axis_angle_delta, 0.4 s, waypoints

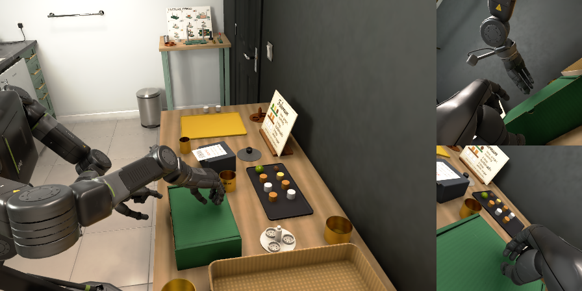R 570 -192 115, 14 4 -99, 96 22 15, 9, tips 15 35 124, 21 59 124, 4 60 125, -13 60 122, -27 62 110. L 408 -160 102, 82 -3 -57, -57 3 -82, 46, tips 15 -5 125, 15 -88 125, 6 -43 74, -10 -40 66, -22 -39 60. Base. Camera 428 -911 731, 21 83 -51, 97 -26 -3

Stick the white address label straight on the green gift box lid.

right position: -0.6 -4.3 3.7; rotation: -0.08 0.97 0.24 3.8; gripper: 0.2; thumb: 0.0 -0.1 0.1; index: 0.0 0.0 0.0; middle: 0.0 0.0 0.0; ring: 0.0 0.0 0.0; little: 0.0 0.0 0.0
left position: 3.8 9.5 0.5; rotation: -0.03 -0.38 0.92 3.3; gripper: 2.1; thumb: 0.0 -1.7 0.0; index: 0.0 2.0 0.0; middle: 0.0 0.0 0.0; ring: 0.0 0.0 0.0; little: 0.0 0.0 0.0
base: 0.0 0.0 0.0
